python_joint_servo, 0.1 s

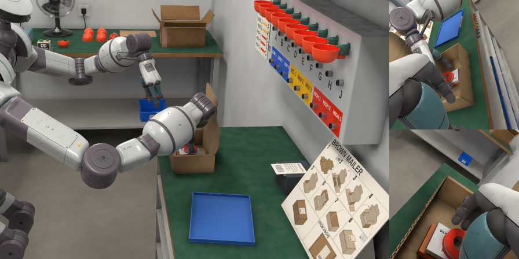R joints 90 25 -52 78 87 -81 -51, 805 -21 49, 0 1 -100, -2 100 1, 78, tips 21 8 153, 30 106 155, 6 106 154. L joints 78 47 -33 117 77 -83 -20, 675 171 173, 15 6 -99, -36 93 0, 27, tips 21 -25 153, 22 -91 155, 8 -54 93. Torso joints 383. Base. Camera 543 -1820 952, 14 90 -41, 99 -14 4
right.servo_j([1.577, 0.440, -0.911, 1.365, 1.510, -1.408, -0.884])
right.gripper.move(0.078)
right.move_thumb(0.021, 0.008, 0.153)
right.move_index(0.030, 0.106, 0.155)
right.move_middle(0.006, 0.106, 0.154)
left.servo_j([1.370, 0.826, -0.582, 2.045, 1.337, -1.452, -0.354])
left.gripper.move(0.027)
left.move_thumb(0.021, -0.025, 0.153)
left.move_index(0.022, -0.091, 0.155)
left.move_middle(0.008, -0.054, 0.093)
torso.move(0.383)
base.move(0.000, 0.000, 0.000)

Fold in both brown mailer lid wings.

right.gripper.move(0.074)
right.move_thumb(0.021, 0.011, 0.153)
right.move_index(0.029, 0.105, 0.155)
left.gripper.move(0.028)
left.move_thumb(0.022, -0.026, 0.153)
left.move_index(0.022, -0.091, 0.154)
left.move_middle(0.008, -0.055, 0.094)
